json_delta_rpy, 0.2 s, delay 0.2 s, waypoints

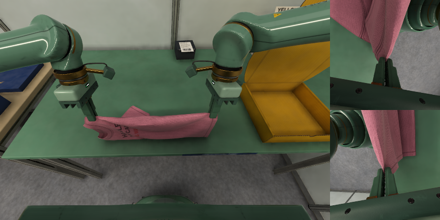R 390 -151 169, -27 0 -96, 96 3 -27, 4. L 380 226 168, -27 0 -96, -96 -4 27, 4. Base. Head 0 54. Camera 164 0 503, 58 0 -81, 0 -100 0

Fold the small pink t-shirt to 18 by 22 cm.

{"right": {"position": {"x": 6.7, "y": 0.0, "z": -4.5}, "grip": 0.05}, "left": {"position": {"x": 6.6, "y": 0.0, "z": -4.5}, "rotation": {"roll": 0.0, "pitch": -0.3, "yaw": -0.1}, "grip": 0.04}, "head": {"pan": -0.2, "tilt": -0.1}}
